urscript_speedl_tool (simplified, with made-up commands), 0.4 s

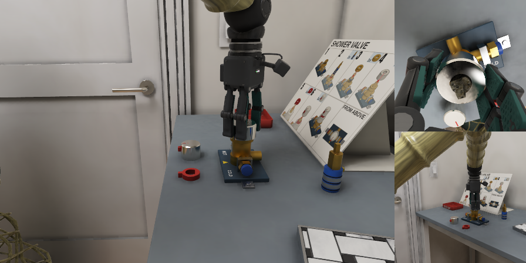R 95 182 552, 1 100 1, -59 1 -81, 56. Base. Camera 278, 0 33 94, 100 1 0

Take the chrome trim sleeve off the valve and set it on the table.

speedl(in_tool([-0.050, -0.026, -0.164, -0.01, -0.02, 0.47]), a=5)
rq_move(151)
set_base([0.000, 0.000, 0.000])
